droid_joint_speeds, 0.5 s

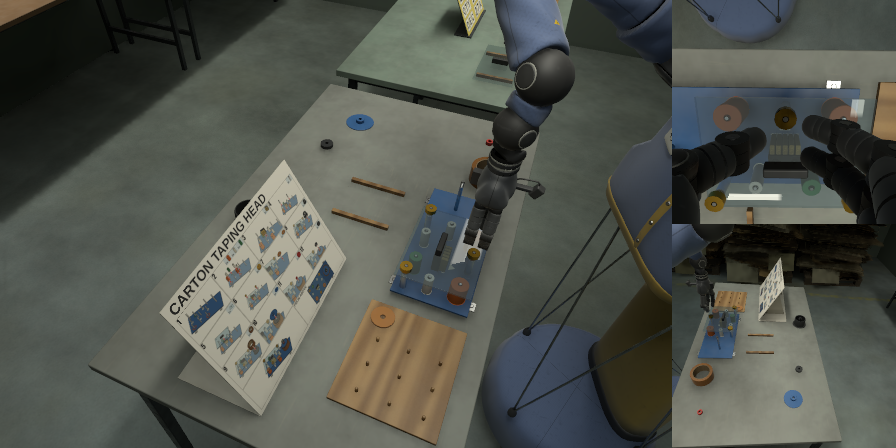R joints 122 14 -111 131 -60 15 137, 501 48 162, 0 0 -100, 38 93 0, 30, tips 0 -27 176, 15 25 178, -15 26 179. Torso joints 647. Base. Camera 760 756 903, 5 -69 -73, -100 -8 0

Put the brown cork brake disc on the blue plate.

[0.00, 0.00, 0.00, 0.00, 0.00, 0.00, 0.00, 0.40, 0.000, -0.083, 0.011, 0.000, 0.081, 0.009, 0.000, 0.074, 0.009, 0.000, 0.000, 0.000, 0.000]
